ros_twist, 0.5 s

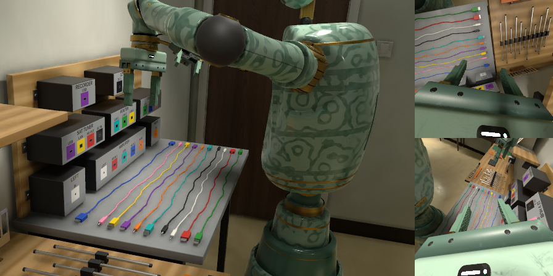R 437 -52 360, -15 89 -44, 83 35 44, 61. L 430 357 324, -2 16 -99, 40 91 14, 74. Base. Camera 69 1256 531, 20 -94 -29, -97 -23 7

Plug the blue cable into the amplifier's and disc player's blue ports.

right_twist: {linear: {x: 0.039, y: 0.005, z: 0.076}, angular: {x: 0.70, y: 0.75, z: -0.71}}
right_gripper: {position: 0.042}
left_twist: {linear: {x: -0.012, y: 0.004, z: -0.097}, angular: {x: 0.12, y: 0.10, z: -0.44}}
left_gripper: {position: 0.059}
cmd_vel: {linear: {x: 0.000, y: 0.000}, angular: {z: 0.000}}
